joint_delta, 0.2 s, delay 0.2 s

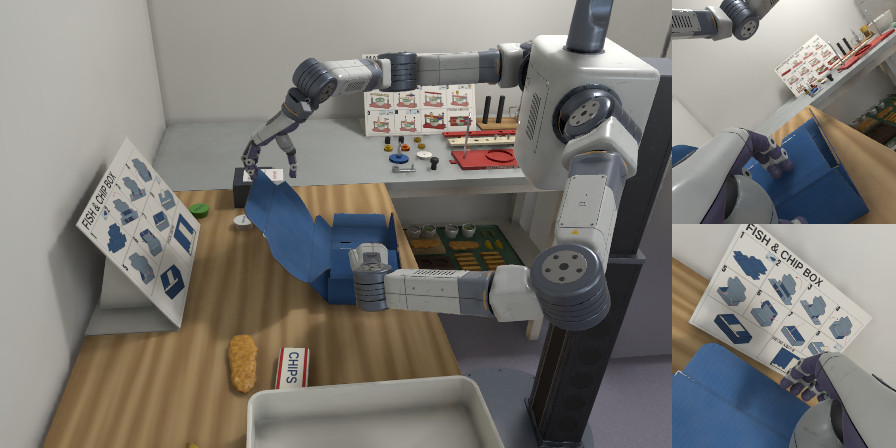R joints 85 0 -76 60 51 -80 57, 684 71 255, -6 1 -100, 100 3 -6, 70, tips 15 4 124, 21 90 125, 5 89 125, -12 90 122, -27 92 108. L joints 42 63 -66 92 143 -56 -97, 455 206 82, 2 -50 -86, -4 86 -51, 48, tips 15 -15 125, 24 -78 125, 6 -78 125, -10 -40 66, -22 -39 60. Torso joints 777. Base. Camera 498 1186 797, 4 -86 -51, -100 -5 1

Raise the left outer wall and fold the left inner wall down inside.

R497500414476529576527499t501500500i500500500m500501500r500500500l500501500 L501498497500496502502501t501500500i499501499m500498500r500500500l500500500 B500500500
